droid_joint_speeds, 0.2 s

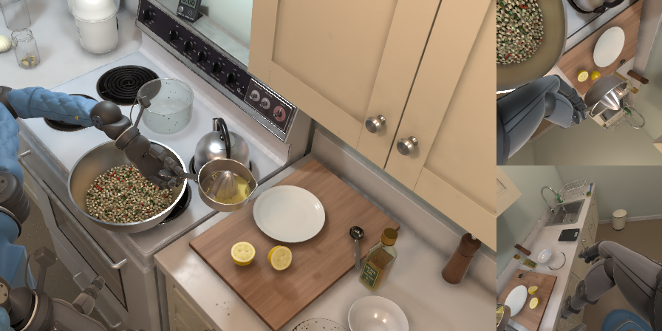R joints 129 33 -65 123 -87 101 -19, 386 -54 419, 36 70 -62, 68 -65 -34, 96, tips 17 -13 122, 29 106 124, 6 107 125, -18 107 121. L joints 99 113 -80 133 -68 41 -24, 422 387 271, 80 -58 13, -18 -2 98, 0, tips 17 -40 123, 24 -55 125, 6 -54 123, -13 -49 121. Torso joints 363. Camera 569 -510 1272, 1 68 -73, 100 5 6

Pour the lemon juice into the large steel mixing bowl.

[0.00, 0.00, 0.00, -0.01, 0.00, 0.00, -0.01, 0.00, 0.000, 0.000, 0.000, 0.000, 0.000, 0.000, 0.000, 0.000, 0.000, 0.000, 0.000, 0.000, 0.42, 0.60, -0.25, -0.19, 0.90, 0.66, -1.19, 1.00, 0.000, 0.000, 0.000, 0.000, 0.000, 0.000, 0.000, 0.000, 0.000, 0.000, 0.000, 0.000, -0.003]
